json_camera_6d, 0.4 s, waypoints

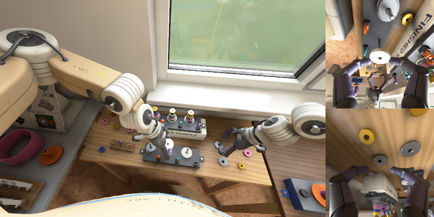R 260 155 581, -34 39 86, -54 67 -51, 46, tips 0 -32 130, 0 31 131. L 28 141 516, 40 51 76, -14 -79 60, 38, tips 0 29 130, 0 -26 131. Base. Camera 584, 0 -61 -79
{"right": {"position": [0.260, 0.155, 0.581], "rotation": [0.773, 0.634, 0.020, -0.536, 0.670, -0.514], "gripper": 0.046, "thumb": [0.000, -0.032, 0.130], "index": [0.000, 0.031, 0.131]}, "left": {"position": [0.028, 0.141, 0.516], "rotation": [-0.905, 0.350, 0.243, -0.141, -0.785, 0.603], "gripper": 0.038, "thumb": [0.000, 0.029, 0.130], "index": [0.000, -0.026, 0.131]}, "base": [0.000, 0.000, 0.000]}

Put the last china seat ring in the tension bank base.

{"right": {"position": [0.259, 0.154, 0.581], "rotation": [0.773, 0.634, 0.019, -0.536, 0.670, -0.514], "gripper": 0.046, "thumb": [0.000, -0.032, 0.130], "index": [0.000, 0.032, 0.130]}, "left": {"position": [0.030, 0.146, 0.521], "rotation": [-0.904, 0.350, 0.247, -0.138, -0.784, 0.605], "gripper": 0.024, "thumb": [0.000, 0.020, 0.126], "index": [0.000, -0.010, 0.124]}, "base": [0.001, 0.000, 0.000]}
